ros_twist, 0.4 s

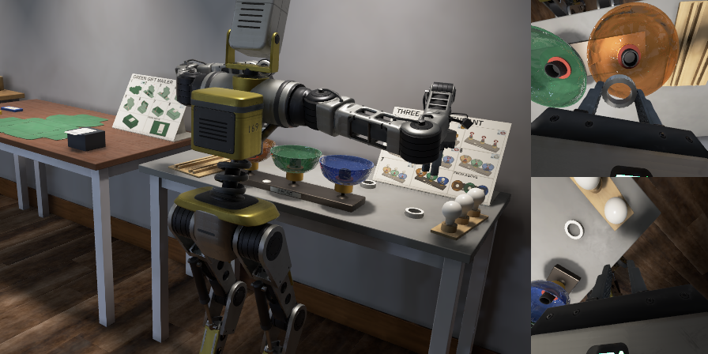R 250 -470 198, 0 0 -100, -60 -80 0, 28. L 367 158 199, 0 0 -100, 37 93 0, 55. Base. Camera -1179 -831 599, 81 51 -30, 54 -84 5

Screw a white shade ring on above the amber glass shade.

right_twist: {linear: {x: 0.000, y: 0.000, z: 0.000}, angular: {x: 0.00, y: 0.00, z: 0.00}}
right_gripper: {position: 0.028}
left_twist: {linear: {x: -0.062, y: 0.050, z: -0.028}, angular: {x: 0.00, y: 0.00, z: 1.71}}
left_gripper: {position: 0.045}
cmd_vel: {linear: {x: 0.000, y: 0.000}, angular: {z: 0.000}}
